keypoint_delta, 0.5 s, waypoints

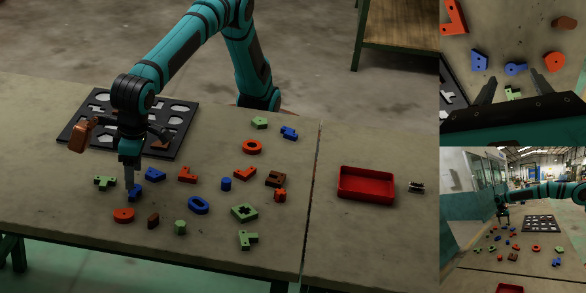R -150 984 1352, 0 100 0, -11 0 -99, 70. Camera 1040, 3 55 84, 100 -6 0

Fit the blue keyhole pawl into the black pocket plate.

R501537491502500500501499500
